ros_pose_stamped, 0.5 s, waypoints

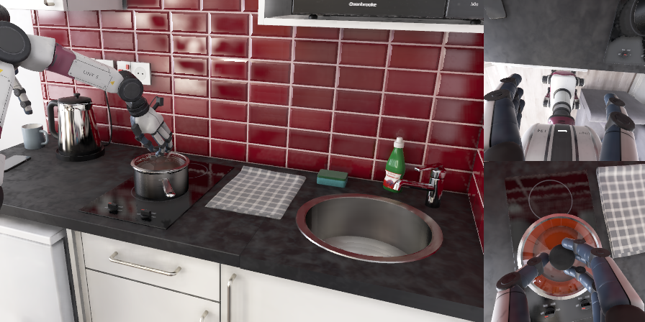R 690 -328 148, 45 -13 -89, -9 -99 10, 39, tips 0 -33 145, 23 5 147, 0 24 146, -23 4 142. L 460 11 295, 0 0 -100, 0 -100 0, 126, tips 0 76 145, 23 -74 147, 0 -74 147, -23 -74 147. Camera -440 -1010 587, 88 32 -35, 35 -94 2
right_pose: {position: {x: 0.6898, y: -0.3281, z: 0.1475}, orientation: {x: 0.970, y: -0.033, z: 0.233, w: 0.058}}
right_gripper: {position: 0.0393}
right_thumb: {thumb_x: 0.0000, thumb_y: -0.0331, thumb_z: 0.1446}
right_index: {index_x: 0.0230, index_y: 0.0055, index_z: 0.1470}
right_middle: {middle_x: 0.0000, middle_y: 0.0239, middle_z: 0.1462}
right_ring: {ring_x: -0.0230, ring_y: 0.0042, ring_z: 0.1418}
left_pose: {position: {x: 0.4596, y: 0.0108, z: 0.2951}, orientation: {x: -1.000, y: 0.000, z: 0.000, w: 0.000}}
left_gripper: {position: 0.1261}
left_thumb: {thumb_x: 0.0000, thumb_y: 0.0757, thumb_z: 0.1449}
left_index: {index_x: 0.0230, index_y: -0.0740, index_z: 0.1466}
left_middle: {middle_x: 0.0000, middle_y: -0.0740, middle_z: 0.1466}
left_ring: {ring_x: -0.0230, ring_y: -0.0740, ring_z: 0.1466}

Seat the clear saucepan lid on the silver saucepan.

right_pose: {position: {x: 0.6901, y: -0.3267, z: 0.1466}, orientation: {x: 0.971, y: -0.033, z: 0.231, w: 0.057}}
right_gripper: {position: 0.0670}
right_thumb: {thumb_x: 0.0000, thumb_y: -0.0433, thumb_z: 0.1446}
right_index: {index_x: 0.0230, index_y: 0.0446, index_z: 0.1437}
right_middle: {middle_x: 0.0000, middle_y: 0.0398, middle_z: 0.1464}
right_ring: {ring_x: -0.0230, ring_y: 0.0465, ring_z: 0.1455}
left_pose: {position: {x: 0.4601, y: 0.0109, z: 0.2954}, orientation: {x: -1.000, y: 0.000, z: 0.000, w: 0.000}}
